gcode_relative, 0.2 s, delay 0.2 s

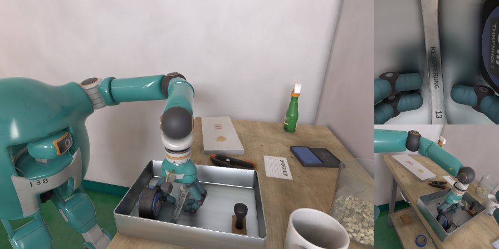R 324 -122 325, 37 88 -29, 90 -26 35, 126, tips 0 -75 146, 12 74 147, -12 74 147. L 556 124 3, -1 -1 -100, -97 -23 1, 27, tips 0 23 129, 12 -21 130, -12 -21 130. Camera 812 -192 400, -54 75 -38, 82 57 -3

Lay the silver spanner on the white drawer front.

T2 G91 G1 X0.0 Y0.0 Z0.0 A0.0 B0.0 C0.0 S16.5
T2 M100 (thumb) 0.0 -2.1 0.0
T2 M100 (index) 0.0 1.0 0.0
T2 M100 (middle) 0.0 1.3 -0.1
